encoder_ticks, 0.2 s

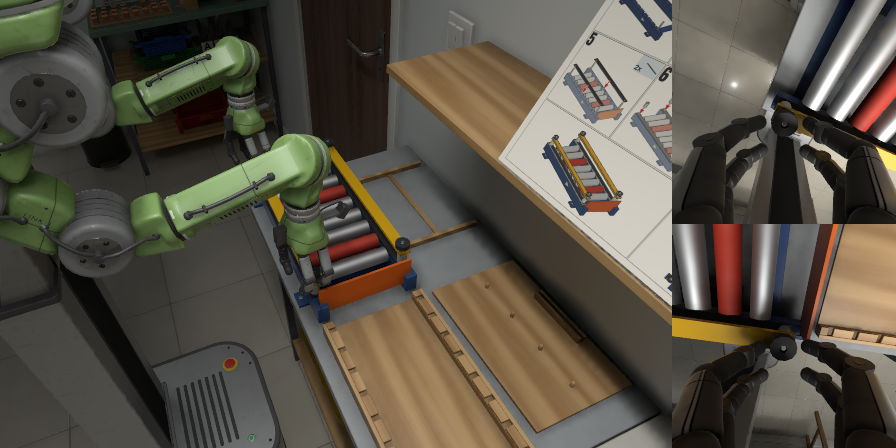R joints 1 -57 85 75 129 135 -151, 339 -204 113, -7 -1 -100, 17 -99 0, 38, tips 18 -27 147, 18 27 146, -18 27 147, -18 -27 146. L joints 0 -57 85 74 52 -135 164, 341 192 113, -7 -3 -100, 39 -92 0, 39, tips 18 28 146, 18 -28 147, -18 -27 147, -18 27 146. Torso joints 790. Base. Camera 190 -795 799, 25 69 -68, 92 -38 -5
2059,1400,3014,2896,3515,3587,325,38,18,-27,147,18,27,146,-18,27,147,-18,-27,146,2051,1403,3015,2895,2640,509,3910,39,18,28,146,18,-28,147,-18,-27,147,-18,27,146,790,0,0,2048

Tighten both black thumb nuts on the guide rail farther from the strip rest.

2058,1399,3014,2897,3515,3588,326,38,18,-27,147,18,27,147,-18,27,147,-18,-27,146,2055,1401,3015,2897,2641,508,3906,39,19,28,146,18,-28,147,-18,-27,147,-18,26,146,790,0,0,2048
